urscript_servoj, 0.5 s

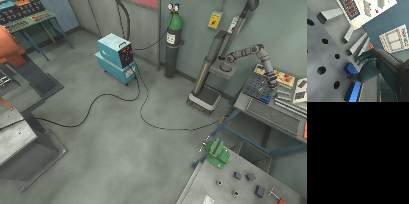R joints 12 34 -14 89 38 20 -57, 589 -203 235, 4 -22 -98, 100 1 4, 40, tips 14 12 105, 20 65 106, 4 64 106. Torso joints 491. Base. Camera 150 -1578 1325, -36 43 -83, 78 62 -2
servoj([0.2103, 0.5872, -0.2520, 1.5590, 0.6570, 0.3550, -0.9989])
rq_move(130)
set_thumb([0.014, 0.012, 0.105])
set_index([0.020, 0.065, 0.106])
set_middle([0.004, 0.064, 0.106])
set_torso([0.491])
set_base([0.000, 0.000, 0.0000])

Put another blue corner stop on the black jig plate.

servoj([-0.3330, 0.4015, -0.4867, 1.8550, 0.4679, 0.2624, -0.5210])
rq_move(101)
set_thumb([0.013, 0.008, 0.105])
set_index([0.018, 0.070, 0.106])
set_middle([0.004, 0.070, 0.106])
set_base([0.000, 0.000, -0.0003])
